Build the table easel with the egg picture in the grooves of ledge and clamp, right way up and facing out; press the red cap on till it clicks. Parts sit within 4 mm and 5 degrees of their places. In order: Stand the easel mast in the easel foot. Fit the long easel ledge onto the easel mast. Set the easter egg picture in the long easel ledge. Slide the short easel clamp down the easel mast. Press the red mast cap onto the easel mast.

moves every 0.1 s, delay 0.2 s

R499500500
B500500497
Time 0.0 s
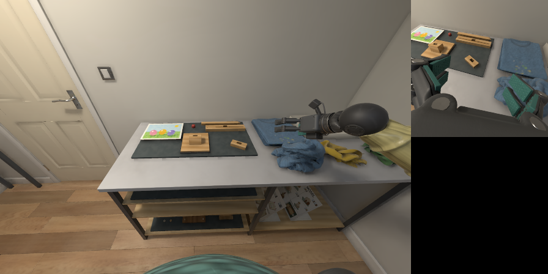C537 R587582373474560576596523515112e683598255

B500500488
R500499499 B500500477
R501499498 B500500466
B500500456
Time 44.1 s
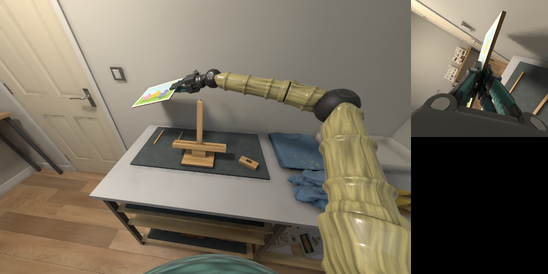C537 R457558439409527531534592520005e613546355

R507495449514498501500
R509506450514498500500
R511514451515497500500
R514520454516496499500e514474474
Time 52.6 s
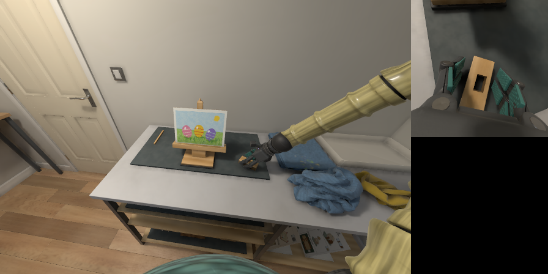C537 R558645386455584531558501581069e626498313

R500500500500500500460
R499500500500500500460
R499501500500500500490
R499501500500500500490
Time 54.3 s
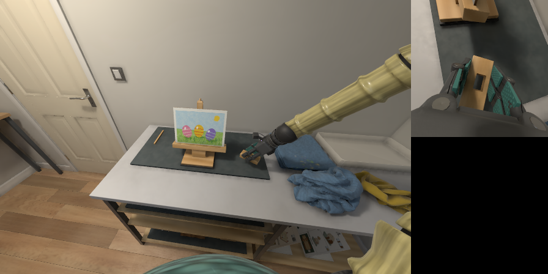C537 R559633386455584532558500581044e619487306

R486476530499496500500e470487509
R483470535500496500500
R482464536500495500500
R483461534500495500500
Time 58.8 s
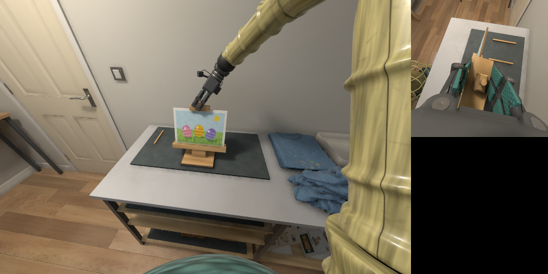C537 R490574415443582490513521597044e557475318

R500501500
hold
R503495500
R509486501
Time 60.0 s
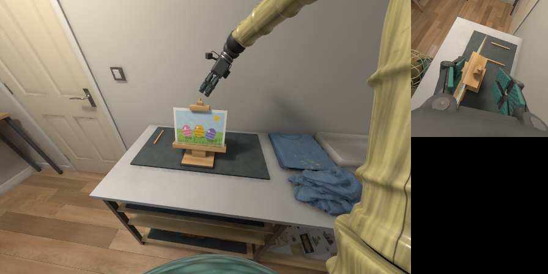C537 R500554419443582490495508600067e566473314

R497487508513482502500
R498490508513482502500
R496492508513482502500
R496493509513483502500
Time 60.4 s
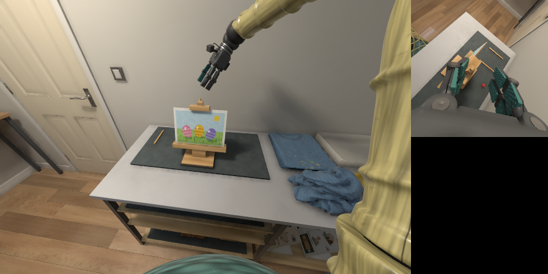C537 R498548423444582491467488594054e570475317

R497495508513482502500
R497497508513482501500
R497500508513483501500
R497502508513483502500
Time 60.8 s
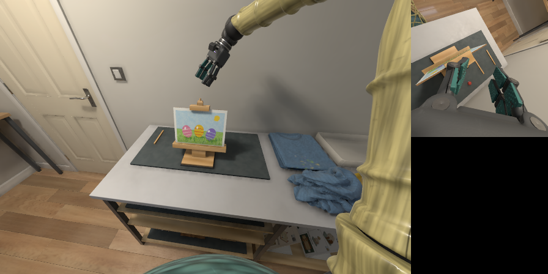C537 R497545427444583492442468574054e573479321

R497503508513482502500
R498505508513482501500
R497508508513482501500
R497510508513482501500e511514513
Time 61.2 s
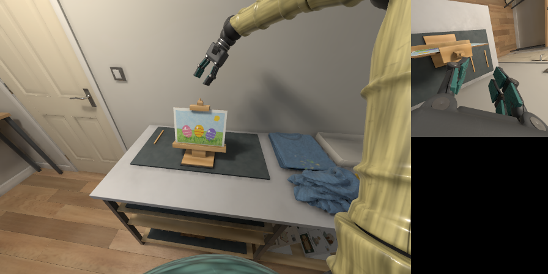C537 R496546430444583493427455552054e577483325

R497512508512482501500e510514514
R497513509512482502500
R496516508513482502500
R497518508513483501500
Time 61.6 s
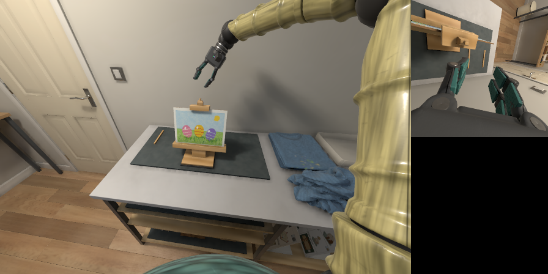C537 R495551434445583493418447521054e580489331

R497519507513483501500
R497522508513482501500
R497524508513482501500
R497526508513482501500
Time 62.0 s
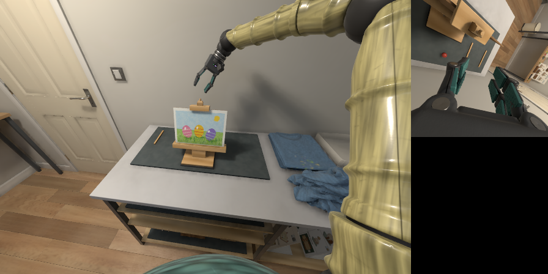C537 R493561438445583495419445483054e583495337

R497528508513482501500
R497530508513482501500
R497532508513482501500
R497534507512482501500
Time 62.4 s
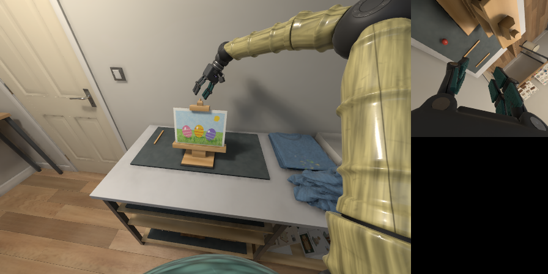C537 R492571441445583495427449454054e586504343

R497536507512483500500
R497538508513483500500
R497540508513482501500
R497542508513482501500
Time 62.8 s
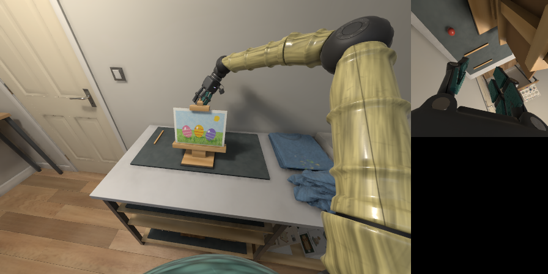C537 R491587445445584496444460428054e587513350

R498545508513482501500e506532516
R497546507513482501500e505533516
R497548508513482500500e502533515
R497550508513482500500
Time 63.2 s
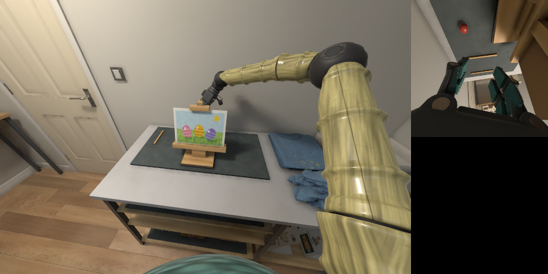C537 R490606448445583497468475409054e589527357

R497549507512484501500
R498544506510486500500
R498533505508489500500
R498521502506493500500
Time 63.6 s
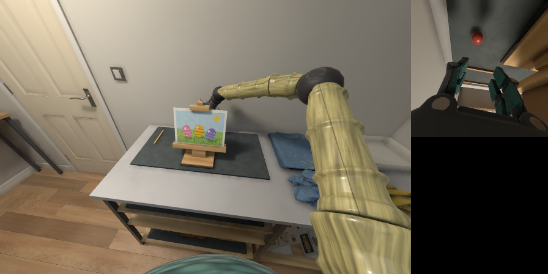C537 R489629452445584497496494400054e589541363

R499511501503496500500
hold
hold
R500499500
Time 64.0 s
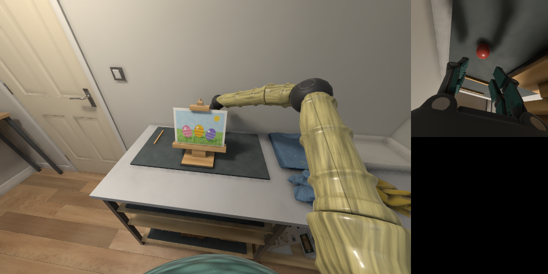C537 R488636453445584497504499400054e588546364

hold
R500503501501501500500
R501509503501501501500
R501515503
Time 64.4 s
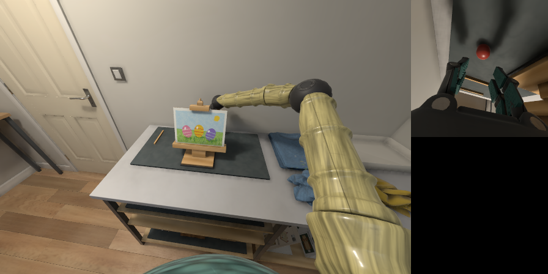C537 R488636453445584498503500400054e588546364

R500518502
R499516501
R500509500
R500504499
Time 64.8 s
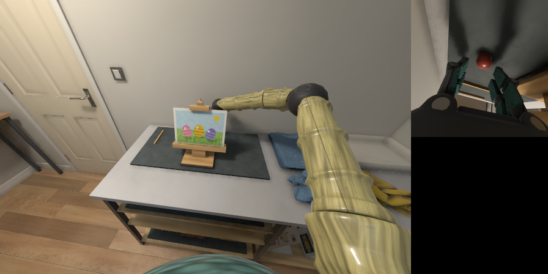C537 R489643454445583498503500400054e588550366

R500502499
hold
R499500500501500500460
R499499499501500500460
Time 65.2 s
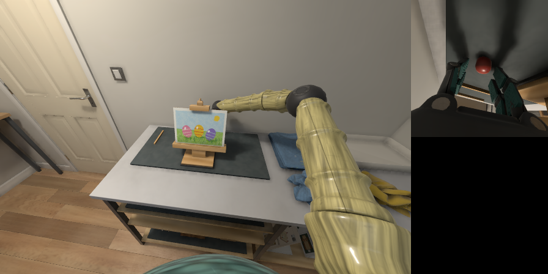C537 R489645454445583499503500400054e588551366

R500499499500500500460
R500500500500500500466
R500499500
R500492500
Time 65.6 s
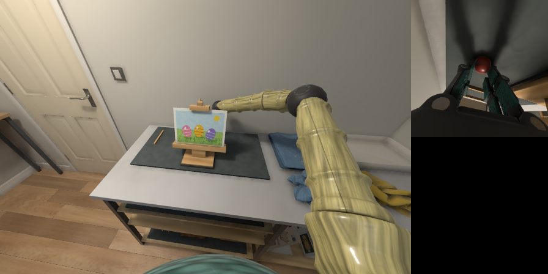C537 R489644454445583499503501400028e588551366

R500484500
R499477500
R499474499
R500479499
